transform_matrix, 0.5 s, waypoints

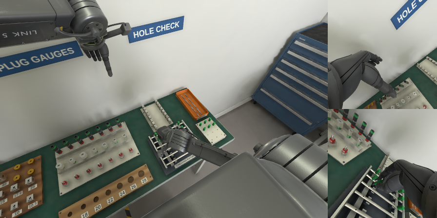R 398 -182 919, 6 0 -100, 100 2 6, 5, tips 13 29 105, 18 48 105, 3 46 105, -8 34 55, -18 33 50. L 562 -65 1278, 0 0 -100, -100 0 0, 81, tips 13 10 103, 18 -89 104, 3 -90 105, -11 -90 102, -24 -88 86. Base. Head -29 52. Camera 120 -38 1556, 54 -30 -79, -48 -88 0
right matrix: -0.019 0.998 0.063 0.398 1.000 0.018 0.005 -0.182 0.004 0.063 -0.998 0.919; gripper: 0.005; thumb: 0.013 0.029 0.105; index: 0.018 0.048 0.105; middle: 0.003 0.046 0.105; ring: -0.008 0.034 0.055; little: -0.018 0.033 0.050
left matrix: 0.000 -1.000 -0.002 0.562 -1.000 0.000 0.002 -0.065 -0.002 0.002 -1.000 1.278; gripper: 0.081; thumb: 0.013 0.010 0.103; index: 0.018 -0.089 0.104; middle: 0.003 -0.090 0.105; ring: -0.011 -0.090 0.102; little: -0.024 -0.088 0.086
base: 0.000 0.000 0.000
head: -0.499 0.901

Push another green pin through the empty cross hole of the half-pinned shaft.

right matrix: -0.019 0.999 0.033 0.398 0.999 0.020 -0.028 -0.177 -0.029 0.032 -0.999 0.908; gripper: 0.000; thumb: 0.013 0.035 0.103; index: 0.017 0.042 0.103; middle: 0.003 0.045 0.104; little: -0.018 0.033 0.049
left matrix: 0.000 -1.000 -0.003 0.562 -1.000 0.000 0.002 -0.065 -0.002 0.003 -1.000 1.278
